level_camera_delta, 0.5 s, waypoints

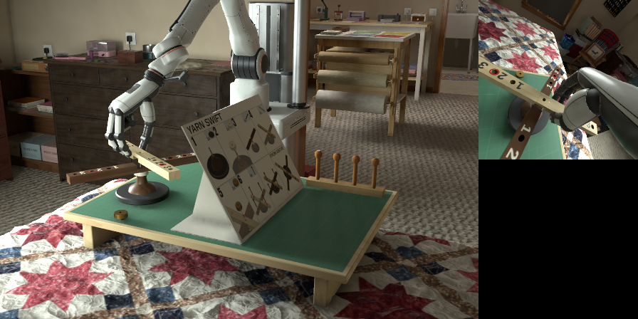R -297 446 1510, 0 100 -3, -85 -2 -52, 26, tips 20 42 176, 34 89 178, 9 90 178, -15 61 79, -31 60 73. Base. Camera 1348, 0 30 95, 100 0 0

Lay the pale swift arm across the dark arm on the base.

R500511500500500500485t505534488i497482494m499483494r500501499l501499500
